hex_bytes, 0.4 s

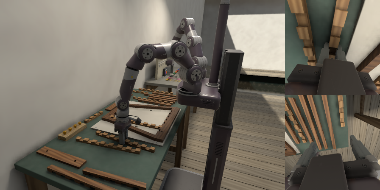R 263 339 1602, 0 100 0, 39 0 92, 94. L -98 553 821, 1 100 0, 44 0 90, 22. Base. Camera 566, 0 33 94, 100 -1 0

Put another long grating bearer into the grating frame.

8017FB7FE80080080000081D8BD5BA81C8087E3FFF800800800
